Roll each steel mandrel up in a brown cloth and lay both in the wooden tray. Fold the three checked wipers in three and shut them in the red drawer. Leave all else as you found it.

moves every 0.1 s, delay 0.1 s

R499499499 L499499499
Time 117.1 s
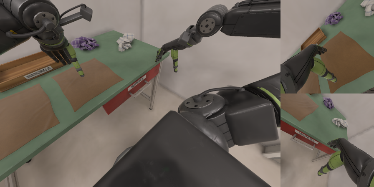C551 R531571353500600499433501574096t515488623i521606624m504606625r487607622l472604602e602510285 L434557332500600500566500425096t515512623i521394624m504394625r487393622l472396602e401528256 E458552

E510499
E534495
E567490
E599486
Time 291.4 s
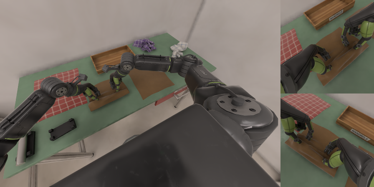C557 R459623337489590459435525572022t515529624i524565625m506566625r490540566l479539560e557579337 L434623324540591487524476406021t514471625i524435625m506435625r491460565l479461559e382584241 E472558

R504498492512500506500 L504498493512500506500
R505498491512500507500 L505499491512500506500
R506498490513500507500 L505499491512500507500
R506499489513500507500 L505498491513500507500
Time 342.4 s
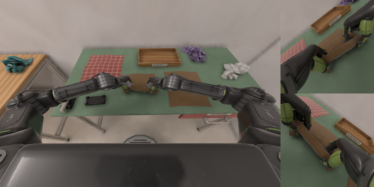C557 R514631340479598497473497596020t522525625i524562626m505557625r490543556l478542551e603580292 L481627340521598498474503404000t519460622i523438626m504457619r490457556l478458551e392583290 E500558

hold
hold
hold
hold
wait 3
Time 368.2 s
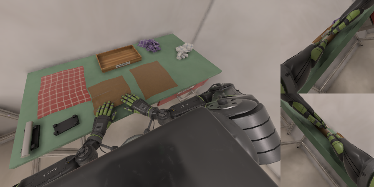C557 R486643310461588527428453550030t556603575i527644596m505654602r482644597l460623585e594593308 L453642294504588547493548412030t555396575i527356596m504347602r482355597l460377585e384599210 E475558

R503500494i500499502 L503499494i500501501
R501500497i500500501 L501499497
Ri500500499m500499501 Li500502503
Rr501500501 Li499502504
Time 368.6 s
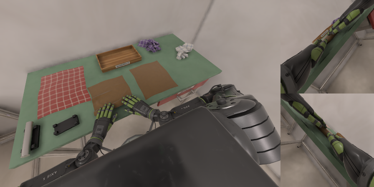C557 R488643307462588527428453550030t556603575i527643598m504654601r482645597l460623585e595593307 L454642292504588547493547412030t555396575i527356595m504347602r482355597l460377585e384599209 E475558

Ri500500499
Ri500499500 Li500500501
Ri500500499m500498501 Li500499499
Ri500504495
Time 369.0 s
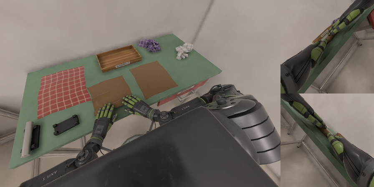C557 R488643307461588527428453550029t556603575i527641600m504654601r483645597l460623585e595593307 L454642292504588547492547412029t555396575i527357598m504347602r482355597l460377585e384599209 E475558

Ri500504493m500499501 L500500501
Ri500505492m500499502
Ri500500499r500499500
hold
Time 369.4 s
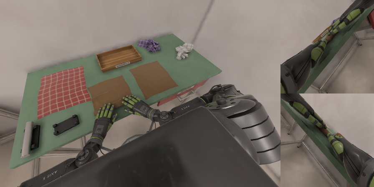C557 R488643307461588527428453550030t556603575i526642599m504654601r483646597l460623585e595593307 L454642292504588547493547412030t555396575i527357597m504347602r482355597l460377585e384599209 E475558

Ri500499500m500498503r499499501
Ri500499500
Ri500504495
Ri501505493 L499500500
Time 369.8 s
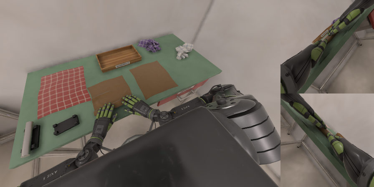C557 R488643307461588527428453550028t556603575i526640601m504654602r482645597l460623585e595593307 L454642292504588547493547412030t555396575i527357597m504347602r482355597l460377585e384599209 E475558

Ri501505492
Ri500500499r501500500
Rm501497502
Ri500499500
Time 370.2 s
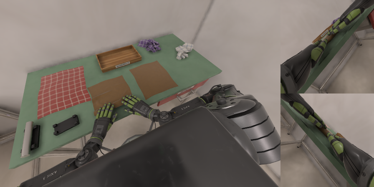C557 R488643307461588527428453550030t556603575i527642599m504654602r482645597l460623585e595593307 L454642292504588547493547412030t555396575i527356597m504347602r482355597l460377585e384599209 E475558

Ri500499500r500499501
Ri500504494m500498503r500500501
Ri500505493
Ri500506492
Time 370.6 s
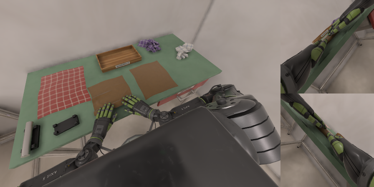C557 R488643307461588527428453550028t556603575i527640602m505653601r483645597l460623585e595593307 L454642292504588547492547412030t555396575i527356597m504347602r482355597l460377585e384599209 E475558

Ri500503496r500501499
Ri500499500m500497503r500501498
R501500497 L502500497
R503501494i500499500 L503501494
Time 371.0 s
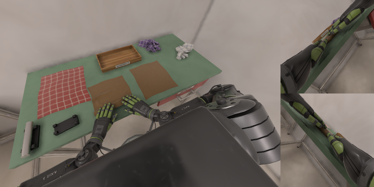C557 R488643307461588527428453550029t556603575i526641600m504654601r483646597l460623585e595593307 L454642292504588547493547412030t555396575i527356597m504346602r482355597l460377585e384599209 E475558

R504501492i501504495 L504501493
R504501492m501497504 L503501492
R504501492m501496504 L503501492
R503501492i500503496r499501497 L503501492m500502502
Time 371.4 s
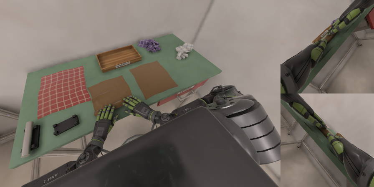C557 R489643305461588527428453550029t556603575i527640601m504654601r483645597l460623585e596593306 L455643289504588547493547412030t555396575i527356597m504345600r482355597l460377585e385600207 E475558

R503502492i500499500r499501497 L504501492m500503503
R503501492i500503496m500496504r499501496 L504501493m500504504
R504501492m500497504e500499500 L504501493r500501501e500500499
R503502493r500501497 L503502492m501504505r500501502
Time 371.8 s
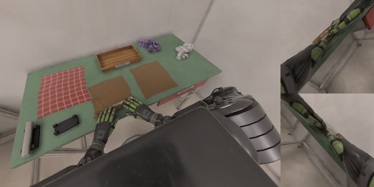C557 R490643301461588527428453550027t556603575i526639602m505652602r482646597l460623585e597594304 L457643286503588548492548412030t555396575i527356597m504345600r482354596l460377585e386600205 E475558

R503502494r501499502 L503503493
R503503493m499499501r501498504 L503504493
R503503493i500499500 L503504493m499504504r501501501
R503502493i500502497m499502498r500500501 L503504492m499503504
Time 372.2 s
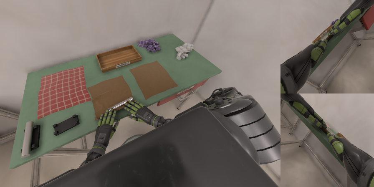C557 R492644298462588527428453551027t556603575i526641600m505651605r482645596l460623585e597594303 L458643283503588548492548413030t555396575i527356597m506347602r482353596l460377585e386601204 E475558

R503501492 L503504492m498503503
R503501492m500502498 L503503493r500503503
R503501493 L503503493m498502502r500504504
R503501493 L503502493m499500500r499505505
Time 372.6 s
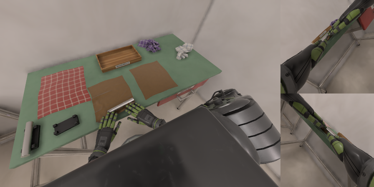C557 R493645295462588527428453551028t556603575i526640601m504653603r482645597l460623585e598595301 L460644280503588548492548413029t555396575i527356597m505348604r483353594l460377585e387601202 E475558

R503501493 L503502493m500498498r499504504
R503501493 L503500493m500497497r499500500
R502501495 L502500495r500498498
R501500498
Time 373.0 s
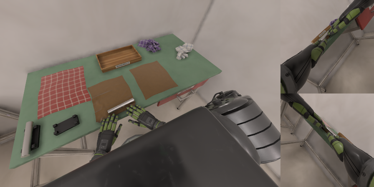C557 R495646292462588527428453551028t556603575i526640601m504653603r482645597l460623585e599595299 L461646276503588547493547412029t555396575i527356597m504348603r482358599l460377585e388602200 E475558

hold
hold
hold
hold
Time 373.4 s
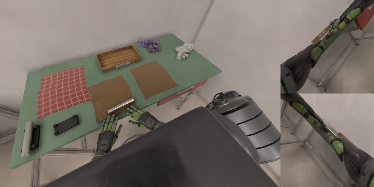C557 R495646291462588527428453551028t556603575i526640601m504653603r482645597l460623585e599595299 L462646276503588547493547412030t555396575i527356597m504346602r482356598l460377585e388602199 E475558

hold
hold
R499499501
hold
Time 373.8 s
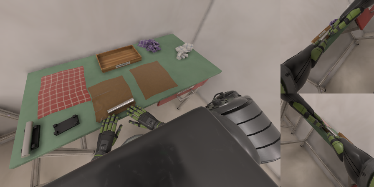C557 R495646291462588527428453551028t556603575i526640601m504653603r482645597l460623585e599595299 L462646276503588547493547412030t555396575i527356597m504346602r482356598l460377585e388602199 E475558

hold
R500500500
R500496500e499496501 L500496500e499496502
R500489500e499489501 L500489500e499489502
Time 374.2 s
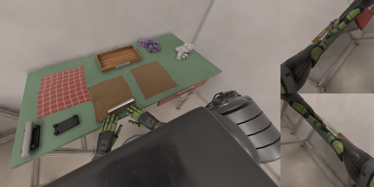C557 R495646291462588527427453551028t556603575i526640601m504653603r482645597l460623585e599595299 L462646276503588547493547412030t555396575i527356597m504346602r482356598l460377585e388602199 E475558

R500482501e500482501 L500481501e499482501
R500479501e500479500 L500479501e500479500
R500481500e500480500 L500481500e500480500
R500488500e500488500 L500488500e500486500
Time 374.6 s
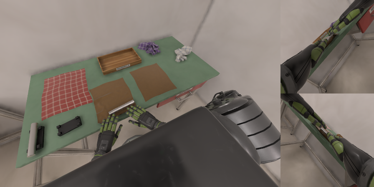C557 R495645291462588527428453551028t556603575i526641601m504653603r482645597l460623585e599595300 L462645276504588547493547412030t555396575i527356597m504346602r482356598l460377585e388602200 E475558

hold
hold
hold
hold
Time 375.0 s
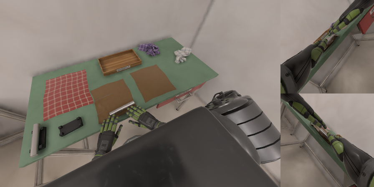C557 R495646291462588527427453551028t556603575i526641601m504653603r482645597l460623585e599595299 L462646276504588547493547412030t555396575i527356597m504346602r482356598l460377585e388602200 E475558

hold
R493496508500502497500i500499500 L491496506498501503500
R487492517500505495500i501503496 L483492513496502506500
R483490522500506493500 L479490516494502507500
R482489523500506492500 L477489517493502508500
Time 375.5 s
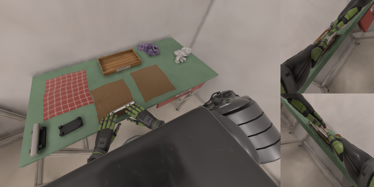C557 R493644295466590528428456553028t556603575i526639603m504653603r482645597l460623585e596597301 L458644279500590544489544411030t555396575i527356597m504347602r482356598l460377585e386600202 E475558

R482488521500507491500 L475488516492502509500
R482488519500508491500i500503496e465516514 L474487514492503509500
R483488515498508493500i500499500 L473487510492505507500
R484488512495508494500i500503496 L472486507492507504500
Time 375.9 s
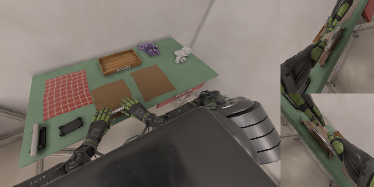C557 R486640304481593530428466561029t556603575i527641600m504653603r482645597l460623585e583604306 L447640285490594534481532407030t555396575i527356597m504347602r482356597l460377585e380593208 E475558

R485488511493508496500 L472485506491509501500
R485487510492508497500 L472485504491510498500
R486488508491508497500 L472485503491510497500
R486488507492508498500 L472486502491510497500
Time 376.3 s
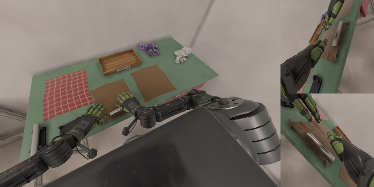C557 R480636309490597524433476571028t556603575i526641601m504653603r482645597l460623585e570608310 L437635287490596524469520407030t555396575i527356597m504347602r482356597l460377585e372576207 E475558

R487489506492507498500i500499500 L474486501491510497500
R489490504492507498500i500502497 L475485499491510498500
R490491502493507498500 L478486498492509498500
R491491501493506498500 L480487497493508497500
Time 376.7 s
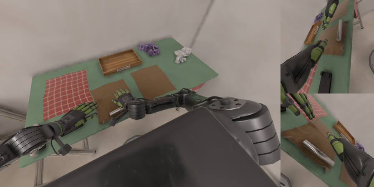C557 R474631311496599510442490581028t556603575i526639602m504653603r482645597l460623585e559610312 L423628287496599511454508412030t555396575i527356597m504347602r482356597l460377585e369562202 E475558

R493492500494506498500e479500504 L482489495493508498500
R494493500495505499500 L486490495494507499500
R497496500497503499500 L493494497497504499500
R500498499 L499497499
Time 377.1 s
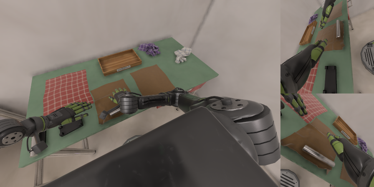C557 R470629311500600502449498586028t556603575i526640601m504653603r482645597l460623585e550610313 L415624286499600502445502417030t555396575i527356597m504347602r482356597l460377585e369557200 E475558

hold
L502499499499500500500
hold
hold
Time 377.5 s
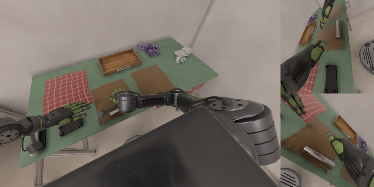C557 R470628311500600500450500587028t556603575i526640601m504653603r482645597l460623585e549611313 L414623286500600501443501418030t555396575i527356597m504347602r482356597l460377585e369557200 E475558

hold
hold
R502499499 L502499499
R503499499 L503498499
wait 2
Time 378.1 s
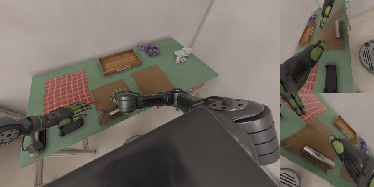C557 R470628311500600500450500587028t556603575i526640601m504653603r482645597l460623585e549611313 L414623285500600500443500418030t555396575i527356597m504347602r482356597l460377585e369557200 E475558

hold
Rt503499501i500501498
Rt519482511i500494506m501494506r500491508l500498502
Rt521453529i499480516m501481514r502454523l502481514
Rt499425544i498472519m502466520r505411506l511439514
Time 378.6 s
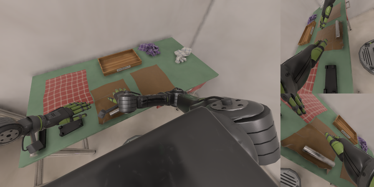C557 R470628311500600500450500587033t568594581i526635607m505649607r483638604l460621587e549611313 L415623285500600500443500418030t555396575i527356597m504347602r482356597l460377585e369557200 E475558

Rt456412538i499481512m502466515r507412465l517422484
Rt446431520i499487506m501477508r506447450l513444461
Rt458464504m500487502l510480466
Rt481482497l505498486
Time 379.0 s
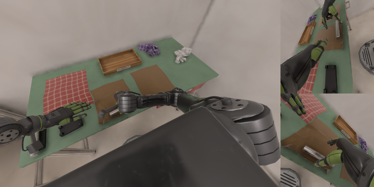C557 R470628311500600500450500587096t530499626i524608623m506611625r490540575l477539570e549611313 L415623285500600500443500418030t555396575i527356597m504347602r482356597l460377585e369557200 E475558

Rt490492498r500500494l502500494
Rr500501496 Lt503502501i500502502
Rr500500498l500500498 Lt519519511i498510510m500507506r500502502
Rr500501499l500500499 Lt521547530i496522520m500517515r502510510l502503504
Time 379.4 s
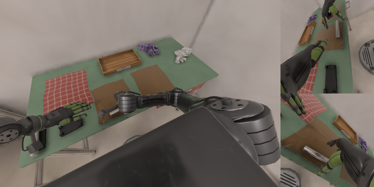C557 R470628311500600500450500587096t516487623i524606624m506607625r490540567l479539561e549611313 L415623285500600500443500418030t556397575i526357597m504347602r482356597l460377585e369557200 E475558

Lt499574543i495531523m500530519r504522517l504506507
Lt456588539i497522515m500536516r504524517l508511512
Lt446569520i498517508m500527508r503525513l509513512
Lt458536504m500515502r502517507l506509508
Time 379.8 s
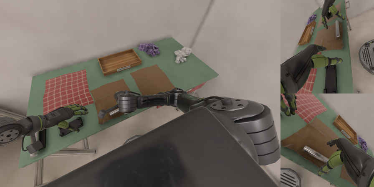C557 R470628311500600500450500587096t515488623i524606624m506607625r490540566l479539560e549611313 L415623285500600500443500418083t548485625i521389622m504384624r486380616l467386595e369557200 E475558

Lt481518497l503505504
Lt490508497m500502500r500503501l502504503
hold
hold
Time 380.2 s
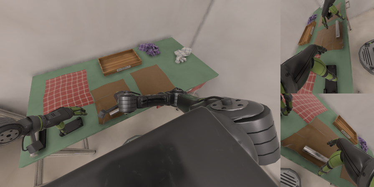C557 R470628311500600500450500587096t515488623i524606624m506607625r490540566l479539560e549611313 L415623285500600500443500418096t518511624i521394624m504393625r488393621l471394601e369557200 E475558

Lt499501500
hold
Rt500508502i500494501m500495500
R501500500t500516502i500486501m500487500
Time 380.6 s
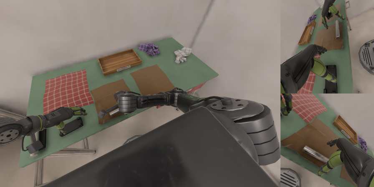C557 R470628311500600500450500587096t515488623i524605624m506606625r490540566l479539560e549611313 L415623285500600500443500418096t515513623i521394624m504394625r487393621l472396602e369557200 E475558

R501501500i500486500m500487500
R502502499i500489500m500488500
R502502499i500488500m500488500
R501503499t500500498i500487500m500488500
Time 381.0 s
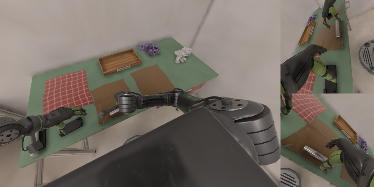C557 R470629311500600500450500587073t515503626i524589625m506592625r490540566l479539560e549611313 L415623285500600500443500418096t515513623i521394624m504394625r487393621l472396602e369557200 E475558

R501503500t500501498i500489500m500488500
R501503500t500507499i500495500m500495500
R501503500t500510500i500498500m500495500
R501503500t500511500
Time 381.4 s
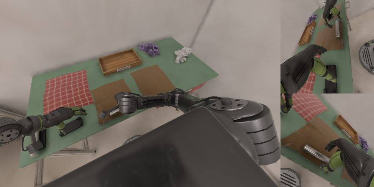C557 R470631311500600500450500587053t515509624i524576625m506578625r490540566l479539560e550611312 L415623285500600500443500418096t515513623i521394624m504394625r487393621l472396602e369557200 E475558

R501503500t500505500i500496500m500496500
R501503500t500502500i500499500m500499500
R502503499t500506499i500497499m500497499
R502503499t500502500i500502500m500501500
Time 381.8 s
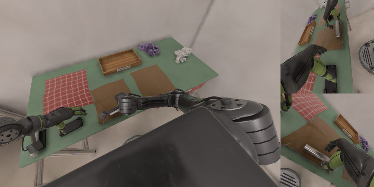C557 R470632311500600500450500587043t515516625i524573625m506575625r490540566l479539560e551611312 L415623285500600500443500418096t515513623i521394624m504394625r487393621l472396602e369557200 E475558

R501503500t500501500
R501503500
R501502499
R501502499
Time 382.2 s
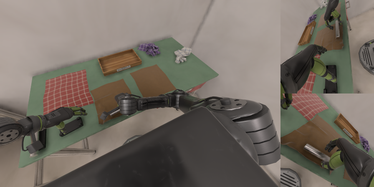C557 R470634311500600500450500587042t515518624i524575625m506575625r490540566l479539560e552612311 L415623285500600500443500418096t515513623i521394624m504394625r487393621l472396602e369557200 E475558

R501502500
hold
hold
hold
R502501499
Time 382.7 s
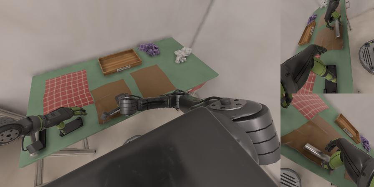C557 R470635311500600500450500587042t515518624i524575625m506575625r490540566l479539560e552612311 L415623285500600500443500418096t515513623i521394624m504394625r487393621l472396602e369557200 E475558

R502504499
R501506500
R501507500
R501507499
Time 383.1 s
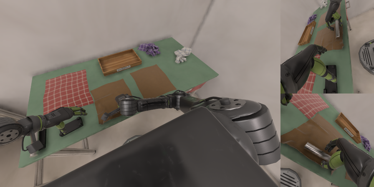C557 R470637311500600500450500587042t515518624i524575625m506575625r490540566l479539560e553612310 L415623285500600500443500418096t515513623i521394624m504394625r487393621l472396602e369557200 E475558

R501507499
R501506500
R501505500
hold
